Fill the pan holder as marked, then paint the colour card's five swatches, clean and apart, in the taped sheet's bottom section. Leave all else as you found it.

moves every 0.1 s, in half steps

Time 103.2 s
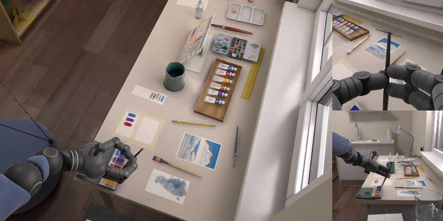C558 R485735348583551524528500404000t500488658i515508661m485509661e365653232

R503468508
R499472526497498501500e520474514
R502486552497494507500
R506496585494490513500
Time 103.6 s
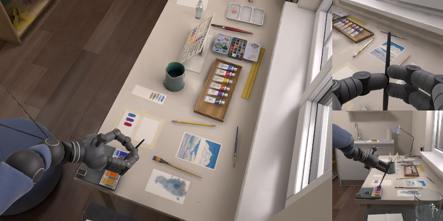C558 R485731356581553526531500405000t500488658i515508661m485509661e370647236

R508502610493488514500
R507508625492488516500e618482578
R506510627493488519500e614508578
R511518622494490517500e611502588
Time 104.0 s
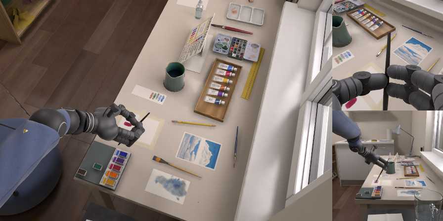C558 R488733381571564530539500408000t500488658i515508661m485509661e395642252

R514526620494490513500e606488599
R518528612495490511500
R515528594496492509500
R509526562497496505500
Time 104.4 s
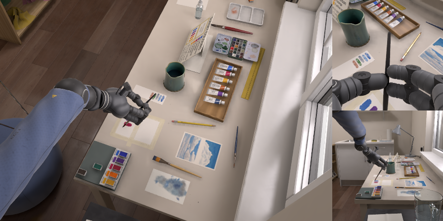C558 R492740403564570532545500410000t500488658i515508661m485509661e415640273

R502522532498498504500
R501512512
hold
hold
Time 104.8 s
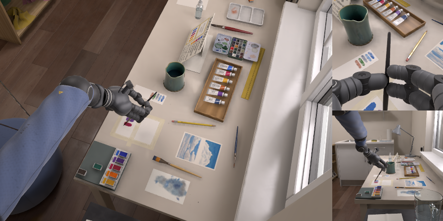C558 R492743405563571532545500411000t500488658i515508661m485509661e419641277

hold
R496502503
R496506503
R496508503
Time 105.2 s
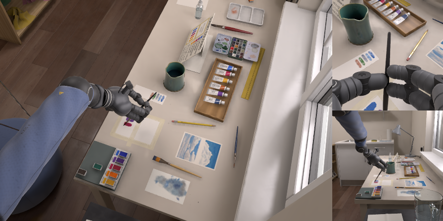C558 R492744406563571532545500411000t500488658i515508661m485509661e419642277

R496508503
R497508501
R499508502
R502504501
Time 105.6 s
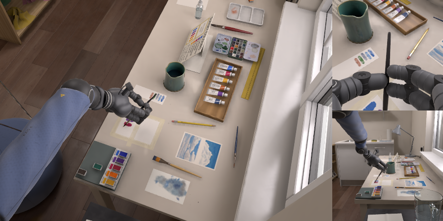C558 R492746406563571532545500411000t500488658i515508661m485509661e420644277

R507500499
R513498495e497502496
R520498494
R523496493
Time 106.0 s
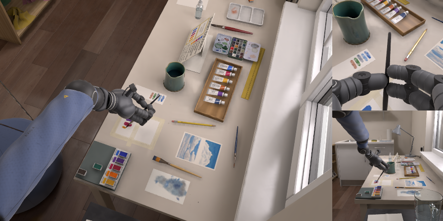C558 R495746404563571531545500411000t500488658i515509661m485509661e420643277

R520498494
R512496494
R501496494
R487496498
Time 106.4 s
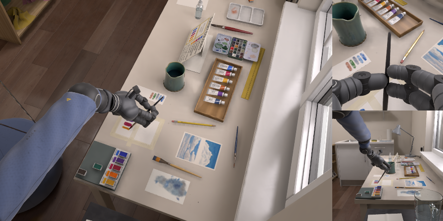C558 R497746402563571532545500411000t500488658i515508661m485509661e419644276

R477498507
R475498510
R477498511
R481498508
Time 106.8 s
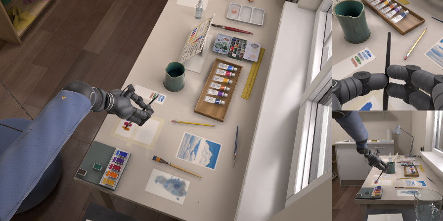C558 R493746404563571532545500411000t500488658i515508661m485509661e419644276

R485496508
R492482507501500498500
R503464512502500496500e498484504
R519448529503502493500e508476519
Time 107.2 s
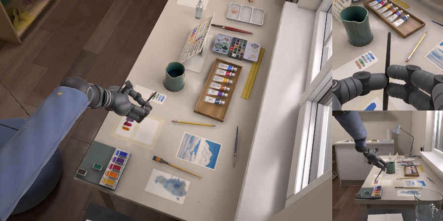C558 R492742406564569532545500411000t500488658i515508661m485509661e419642276

R536438550505504489500e520478534
R551428566507504486500e527482546
R559422577509504482500e529480551
R562416580509504480500e531482557
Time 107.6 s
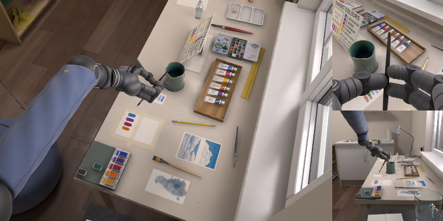C558 R505726420572560534542500409000t500488658i515508661m485509661e424636287

R561416582508504479500
R564426585508506477500
R569440592511506476500
R572460596511506476500
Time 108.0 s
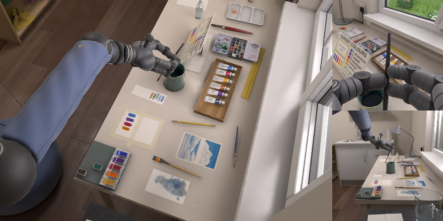C558 R520712439582546534539500408000t500488658i515508661m485509661e432634302

R567476592511506476500e539526576
R552486573509504480500e532526564
R533490547504502486500
R514494522503500493500
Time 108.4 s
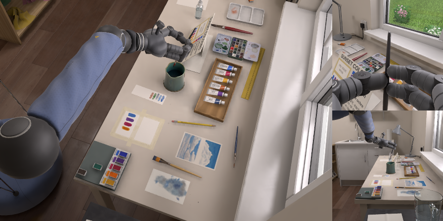C558 R530709451587536534536500407000t500488658i515508661m485509661e439638316

R501498507502500496500
hold
hold
hold
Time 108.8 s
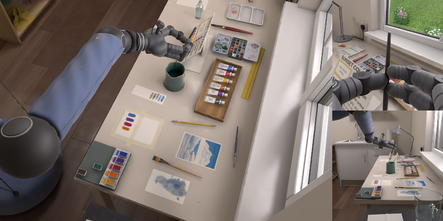C558 R530709452588534534536500407000t500488658i515508661m485509661e439638316

hold
R501524503
R501552503
R496576503
